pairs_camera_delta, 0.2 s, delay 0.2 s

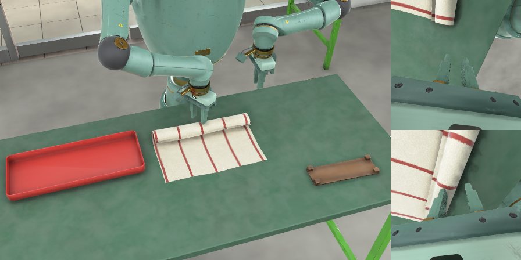R 12 -44 1535, 0 71 70, -75 -47 47, 36. L 215 -163 1533, -1 70 71, -27 -69 68, 20. Base. Camera 1104, 0 -71 -70

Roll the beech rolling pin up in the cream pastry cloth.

R: position x=+18 y=+44 z=-40 rotation rx=+0.2 ry=-0.1 rz=+0.1 grip=+1 | L: position x=+0 y=+0 z=+0
